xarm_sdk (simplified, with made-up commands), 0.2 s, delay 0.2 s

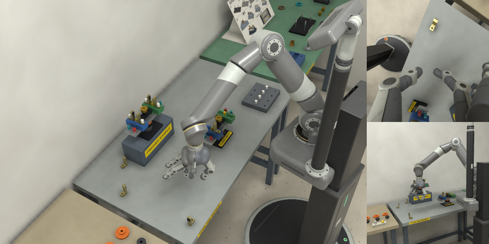R 301 458 165, 0 0 -100, 82 57 0, 26, tips 0 -25 176, 30 125 157, 0 24 178, -30 124 157. Base. Camera -455 1213 1494, 53 -49 -69, -72 -69 -6
arm.set_servo_cartesian([300.9, 457.9, 165.1, 180.0, 0.1, 124.9])
arm.set_gripper_position(142)
arm.move_thumb(0.0, -25.2, 175.6)
arm.move_index(30.3, 124.5, 156.7)
arm.move_middle(0.0, 23.6, 178.5)
arm.move_ring(-30.3, 124.5, 157.1)
base.move(0.0, 0.0, 0.0)

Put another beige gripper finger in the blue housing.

arm.set_servo_cartesian([258.3, 541.3, 124.2, 179.6, -0.1, 105.9])
arm.set_gripper_position(144)
arm.move_thumb(0.0, -25.4, 175.5)
arm.move_index(30.3, 124.6, 156.6)
arm.move_middle(0.0, 23.9, 178.4)
arm.move_ring(-30.3, 124.4, 157.7)
